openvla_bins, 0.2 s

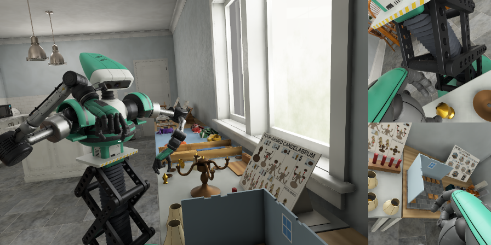R -231 54 765, 8 98 16, 92 -1 -39, 40, tips 15 9 117, 15 85 118, 6 43 74, -10 40 66, -22 39 59. L -115 270 1319, 8 98 16, 97 -11 20, 41, tips 15 -19 125, 24 -75 125, 7 -75 126, -10 -40 66, -22 -39 60. Base. Camera 538, -8 -98 -16

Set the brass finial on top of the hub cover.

128 128 128 128 128 128 108 128 128 128 128 128 128 128 128 128 128 128 128 128 128 128 132 139 130 128 128 128 109 128 128 128 128 128 128 128 128 128 128 128 128 128 128 128 128 128 128
